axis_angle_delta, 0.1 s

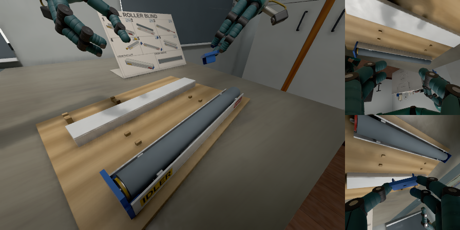R 515 -205 165, -12 61 -78, -84 36 41, 37, tips 0 -28 145, 12 32 147, -12 21 145. L 495 39 188, -28 -59 -75, 84 -54 11, 58, tips 0 39 146, 12 -36 146, -12 -37 147. Base. Head -12 35. Camera 186 -18 209, 80 -17 -57, -21 -98 0

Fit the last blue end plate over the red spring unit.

right position: 0.6 -2.2 -0.8; rotation: -0.17 0.69 -0.70 22.5; gripper: 2.3; thumb: 0.0 0.9 -0.2; index: 0.0 -1.3 -0.3; middle: 0.0 0.0 0.0
left gripper: 5.8; thumb: 0.0 0.0 -0.1; index: 0.0 0.0 0.0; middle: 0.0 0.0 0.0
base: 0.0 0.0 0.0
head: -0.1 0.0
